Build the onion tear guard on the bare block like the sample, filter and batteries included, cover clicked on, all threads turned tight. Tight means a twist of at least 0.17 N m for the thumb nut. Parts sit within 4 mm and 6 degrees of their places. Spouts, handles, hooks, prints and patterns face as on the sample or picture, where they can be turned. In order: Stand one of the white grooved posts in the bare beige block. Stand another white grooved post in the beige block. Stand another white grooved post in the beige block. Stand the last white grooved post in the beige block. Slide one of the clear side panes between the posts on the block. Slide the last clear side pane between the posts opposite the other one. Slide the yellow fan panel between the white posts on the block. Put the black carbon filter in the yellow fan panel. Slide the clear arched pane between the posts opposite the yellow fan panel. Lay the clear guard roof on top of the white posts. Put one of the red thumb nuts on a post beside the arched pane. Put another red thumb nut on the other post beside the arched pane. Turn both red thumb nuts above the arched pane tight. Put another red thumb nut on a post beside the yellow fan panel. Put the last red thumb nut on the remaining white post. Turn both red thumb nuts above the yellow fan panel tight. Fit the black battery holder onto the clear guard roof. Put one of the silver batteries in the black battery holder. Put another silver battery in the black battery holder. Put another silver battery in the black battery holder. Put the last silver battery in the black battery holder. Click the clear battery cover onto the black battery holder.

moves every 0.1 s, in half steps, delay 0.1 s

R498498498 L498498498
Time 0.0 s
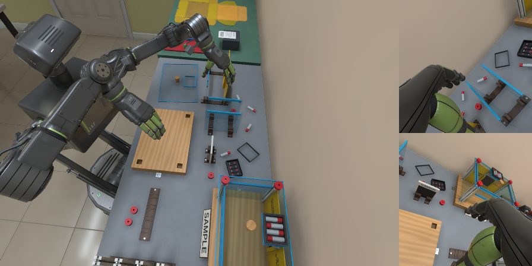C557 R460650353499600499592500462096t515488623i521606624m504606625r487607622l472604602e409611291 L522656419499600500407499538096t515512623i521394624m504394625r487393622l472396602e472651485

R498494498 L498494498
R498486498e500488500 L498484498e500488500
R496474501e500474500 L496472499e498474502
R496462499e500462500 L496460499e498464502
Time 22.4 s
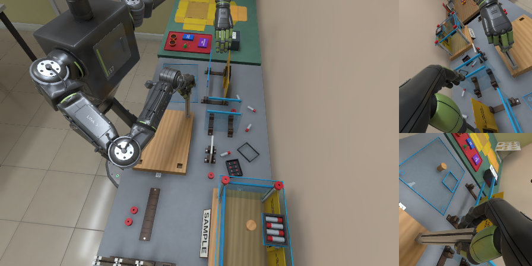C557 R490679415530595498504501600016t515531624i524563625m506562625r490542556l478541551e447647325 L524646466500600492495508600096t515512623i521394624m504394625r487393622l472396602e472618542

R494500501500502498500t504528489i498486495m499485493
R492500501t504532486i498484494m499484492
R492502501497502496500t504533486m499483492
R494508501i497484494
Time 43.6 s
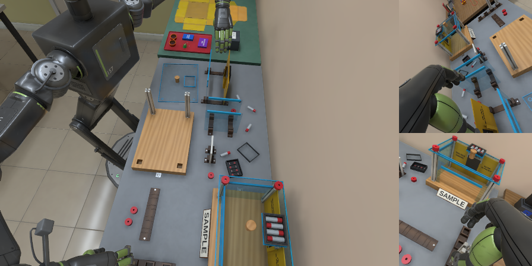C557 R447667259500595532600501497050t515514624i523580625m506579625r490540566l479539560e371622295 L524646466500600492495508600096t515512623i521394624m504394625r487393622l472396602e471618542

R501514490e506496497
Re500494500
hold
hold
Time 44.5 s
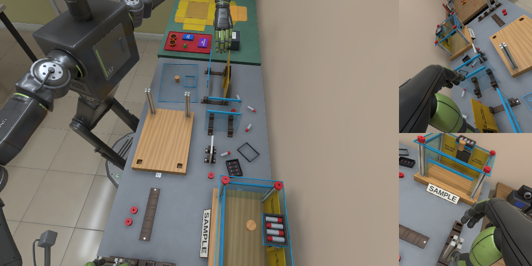C557 R448670254502595531600501492050t515514624i523580625m506579625r490540566l479539560e373623294 L524646466500600492495508600096t515512623i521394624m504394625r487393622l472396602e471618542

hold
hold
R498512502t500506500i500496500m500496500
R498528502
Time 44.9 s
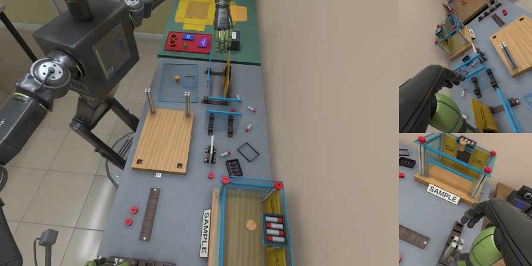C557 R448670255501595531600501492050t515514624i523580625m506579625r490540566l479539560e373623294 L524646466500600492495508600096t515512623i521394624m504394625r487393622l472396602e471618542

R498542502i500496500m500496500
R498548502t500504500i500496500m500496500
R498542502i500496500m500496500
R498532502t500503500m500496500
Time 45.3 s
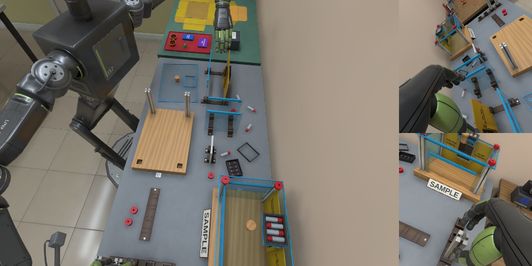C557 R448678255502595531600501492039t515520624i523575625m506574625r490540566l479539560e373625294 L524646466500600492495508600096t515512623i521394624m504394625r487393622l472396602e471618542

R498520502t500503500i500497500m500496500
R498512502t500503500i500497500m500496500
R498504502t500503500i500497500m500496500
R498500502t500503500i500497500m500496500
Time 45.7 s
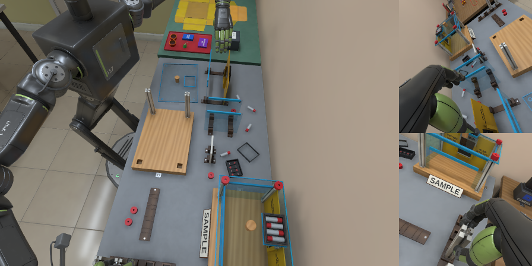C557 R448684255502595531600501492030t515524624i523570625m506568625r490540566l479539560e374626294 L524646466500600492495508600096t515512623i521394624m504394625r487393622l472396602e471618542

Rt500504500i500497500m500496500
Ri500497500m500496500
Rt500498500i500497500m500496500
Ri500497500m500496500
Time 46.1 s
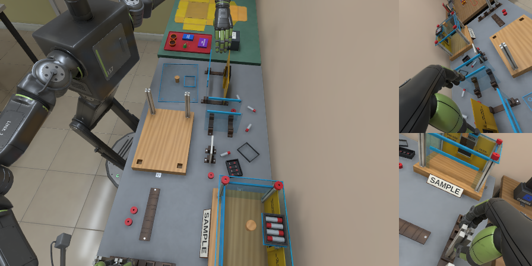C557 R448684255502595531600501492022t515528624i523566625m506564625r490540566l479539560e374627294 L524646466500600492495508600096t515512623i521394624m504394625r487393622l472396602e471618542

Ri500497500m500496500
Ri500502500m500496500
Rm500496500
Rt500502500i500501500m501500500
